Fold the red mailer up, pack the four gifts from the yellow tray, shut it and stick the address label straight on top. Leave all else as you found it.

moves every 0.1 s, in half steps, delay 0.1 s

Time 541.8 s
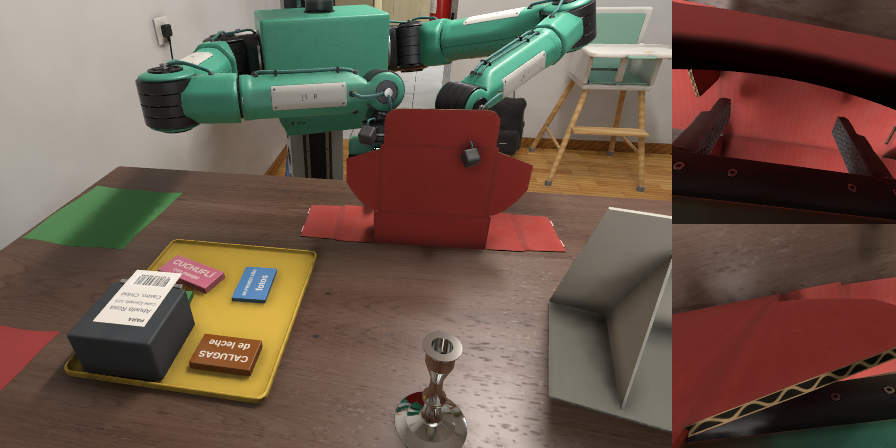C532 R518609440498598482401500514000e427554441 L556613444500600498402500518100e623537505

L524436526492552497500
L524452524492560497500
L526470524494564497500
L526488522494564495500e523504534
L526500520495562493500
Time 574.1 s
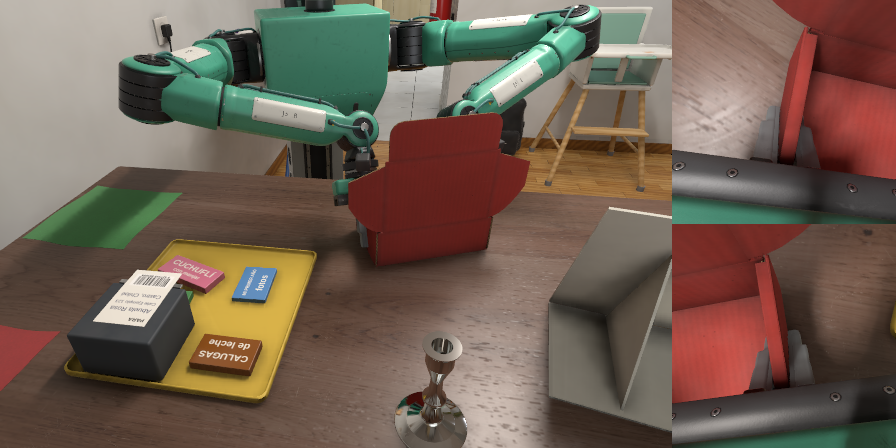C532 R514622421512586450403500477009e418550442 L566622433514585450404500473010e630543512

R495496469498484498500e482502502 L474496498500482500500
R495496467500484500500 L474498498500482500500
R495498467500484500500 L474498498500482500500
R495498467498482498500 L476496498500484500500
R493496467498482498500 L476496498500484500500
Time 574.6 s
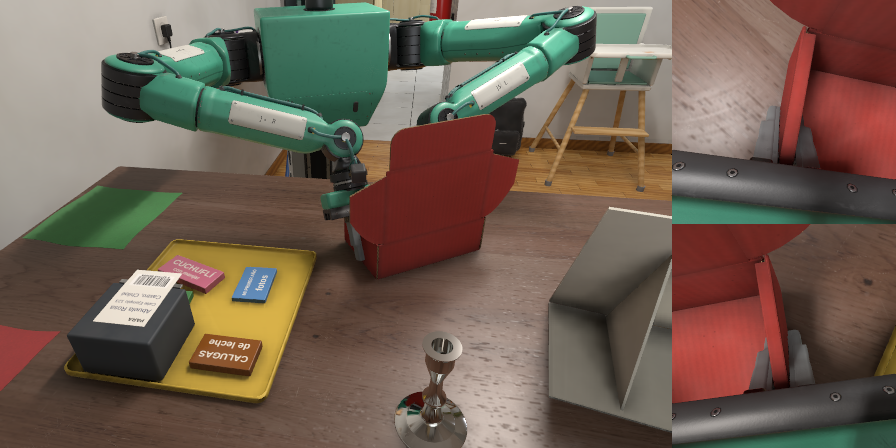C532 R512622411520586453408500460009e411549443 L560622432522585453409500458010e624543504

R493496467500482500500 L478496498500484500500
R493498469500484500500 L482498498500486500500
R494504481500490500500 L490504499500492500500
R497510494 L498508502
R498510500 L502510502
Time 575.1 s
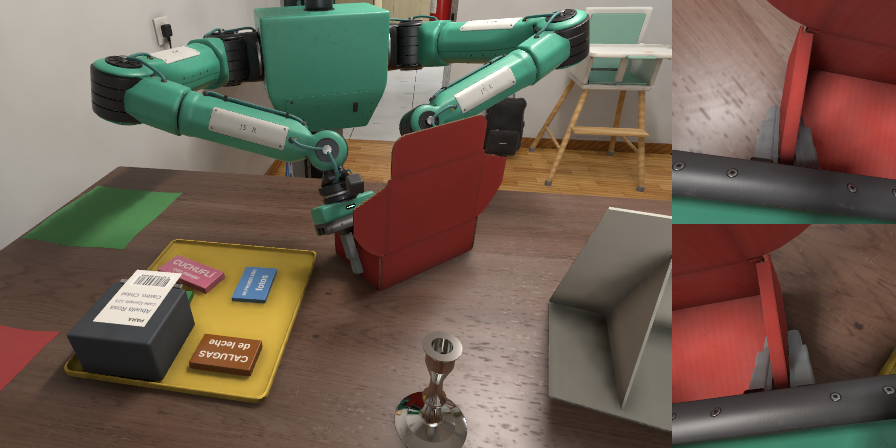C532 R510622403528586457415500447009e406551443 L555622431528586456415500447009e618544497

R498514500 L502514502
R498514500 L502514502498500500500
hold
hold
R498512500494500497521 L502512502496500498535
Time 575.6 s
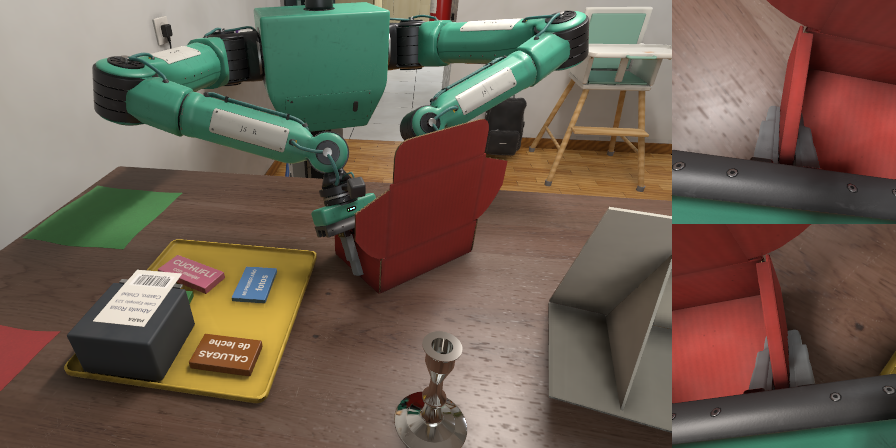C532 R510622403527587458416500446009e407551443 L555623431527587458415500447009e618544497

hold
L502510502
hold
L502506502
R496502500e498498502 L500498502e496494498
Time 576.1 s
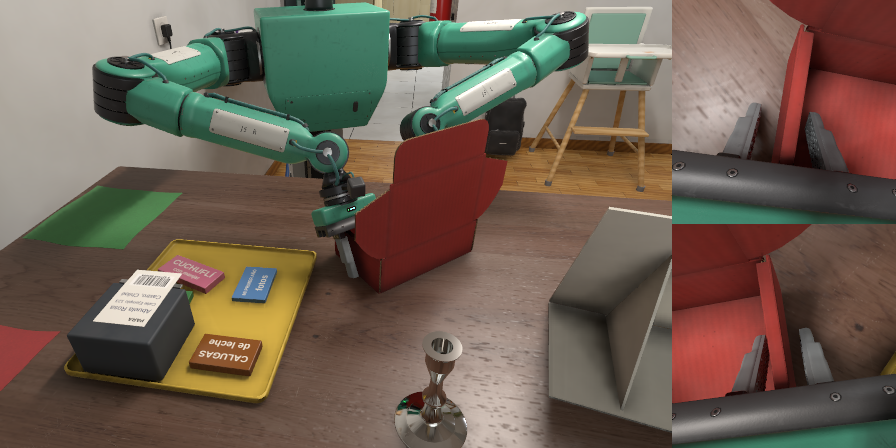C532 R510622403527587458416500446030e407551443 L555623431527587457415500447044e618545497

R496488500498500498500 L498482502498500498500e494482499
R495452506504500502500 L497444506504502502500
R495414512511502507500 L497408512511502507500
R491402515515504509500e505446507 L500396520515506509500
R479414512519508510500e503450508 L504400522513514509500
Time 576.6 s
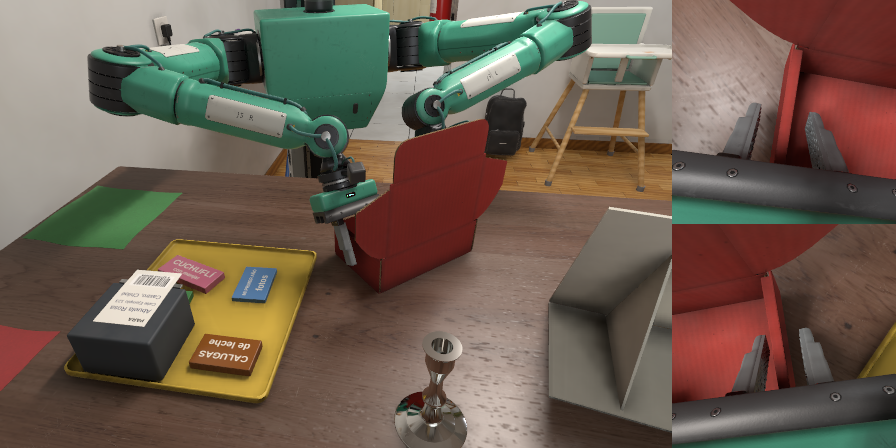C532 R509613403524589461415500447030e407545444 L554612432524589461415500447044e619538500

R448446501521520508500 L510410523508526505500
R417478491524534506500 L514422525504536502500
R399496483524540506500 L516428520500542500500e534482551
R397500485526542506500 L519432512498544500500e530486549
R397500485526544506500 L520434506498544500500
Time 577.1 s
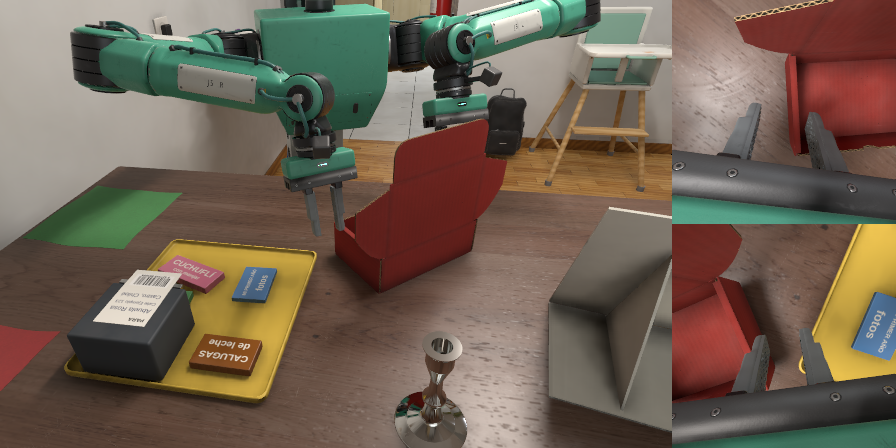C532 R493600403511597477405503468030e399538447 L558588438510592463404499472044e628530513

R399498485524544506500e461502515 L522438498500544500500
R399498485524544506500e463502515 L523442490500544500500
R405498487524540506500e471504511 L521446488498544500500
R440500493516524503500 L522452484498544500500
R480498498 L520460480498544500500
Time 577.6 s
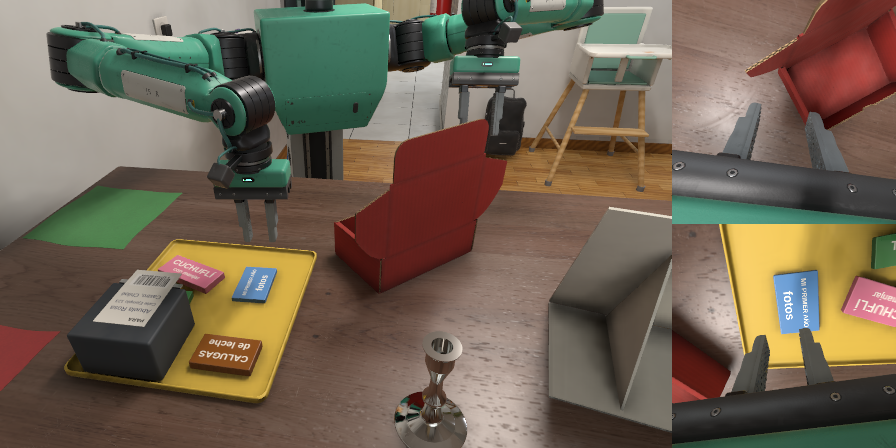C532 R465600398501600498400501509030e388539452 L564572437494592461401499514044e634529524

L520470478498544500500
R502498502 L520476478498544500500
L516486479498544500500
L514496481498544500500e497512488
L512508483498544498500
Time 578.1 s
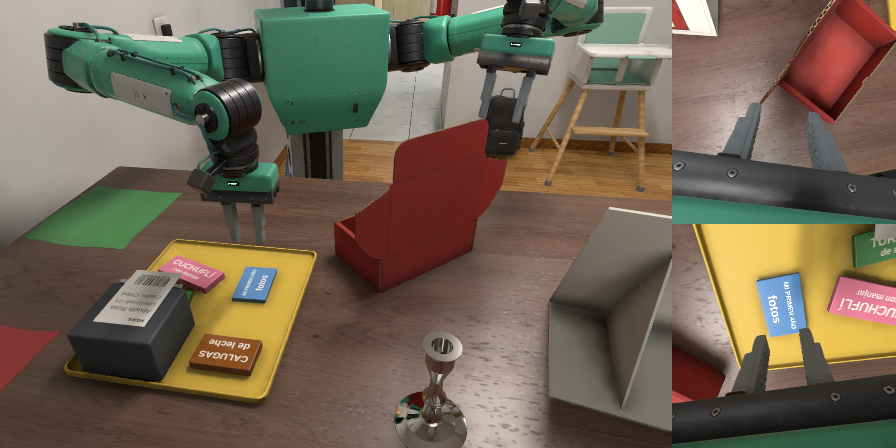C532 R463600398500600500401500512030e387539452 L569564431478592466416499554044e635533524

L509520487498544498500
L507532491498544500500
L505538494498540500500
L502526500500524500500
hold
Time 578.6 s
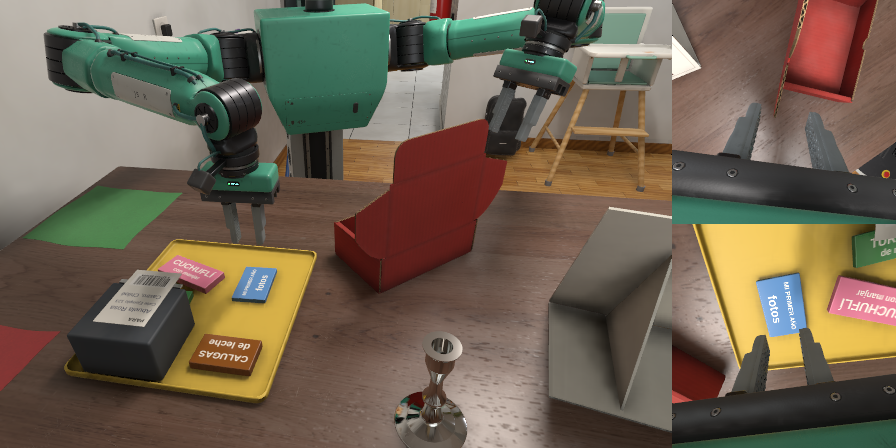C532 R463600398500600500401500512030e387539452 L572571427466591477445500583044e635539520

hold
hold
hold
hold
R500498502 L502498502
hold
